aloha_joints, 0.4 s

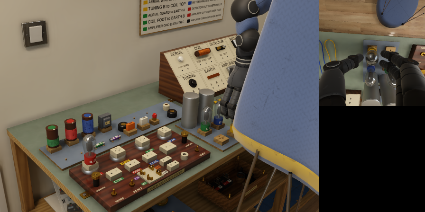R joints 93 58 -124 136 -66 -21 73, 455 -311 101, 0 0 -100, 0 100 0, 45, tips 0 -35 176, 15 33 178, -15 33 178. Torso joints 854. Base. Camera -166 665 670, 65 -62 -44, -68 -73 4
[1.618, 1.005, -2.167, 2.369, -1.153, -0.373, 1.274, 0.30, 0.000, -0.035, 0.176, 0.015, 0.033, 0.178, -0.015, 0.033, 0.178, 0.854, 0.000, 0.000, 0.000]

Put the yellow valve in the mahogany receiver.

[1.617, 1.007, -2.167, 2.371, -1.151, -0.377, 1.273, 0.26, 0.000, -0.031, 0.176, 0.015, 0.029, 0.178, -0.015, 0.029, 0.178, 0.854, 0.000, 0.000, 0.000]
